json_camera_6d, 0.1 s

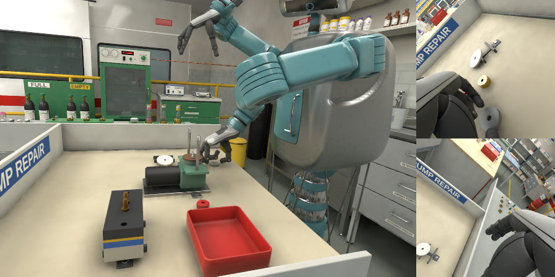R -31 -292 823, -6 97 24, -99 -3 -13, 96, tips 15 -12 123, 21 106 124, 4 106 125. L 21 87 823, -6 97 24, 96 -1 28, 24, tips 16 -20 107, 16 -74 108, 6 -44 73. Base. Camera 284, 6 -97 -24
{"right": {"position": [-0.031, -0.292, 0.823], "rotation": [0.122, 0.245, -0.962, -0.991, -0.031, -0.133], "gripper": 0.096, "thumb": [0.015, -0.012, 0.123], "index": [0.021, 0.106, 0.124], "middle": [0.004, 0.106, 0.125]}, "left": {"position": [0.021, 0.087, 0.823], "rotation": [-0.279, -0.248, 0.928, 0.958, -0.011, 0.285], "gripper": 0.024, "thumb": [0.016, -0.020, 0.107], "index": [0.016, -0.074, 0.108], "middle": [0.006, -0.044, 0.073]}, "base": [0.000, 0.000, 0.000]}

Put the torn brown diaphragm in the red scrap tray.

{"right": {"position": [-0.030, -0.292, 0.823], "rotation": [0.122, 0.245, -0.962, -0.991, -0.031, -0.133], "gripper": 0.096, "thumb": [0.015, -0.012, 0.123], "index": [0.021, 0.106, 0.124], "middle": [0.004, 0.106, 0.125]}, "left": {"position": [0.023, 0.065, 0.818], "rotation": [-0.278, -0.248, 0.928, 0.959, -0.011, 0.285], "gripper": 0.024, "thumb": [0.016, -0.020, 0.107], "index": [0.016, -0.074, 0.108], "middle": [0.006, -0.044, 0.074]}, "base": [0.000, 0.000, 0.000]}
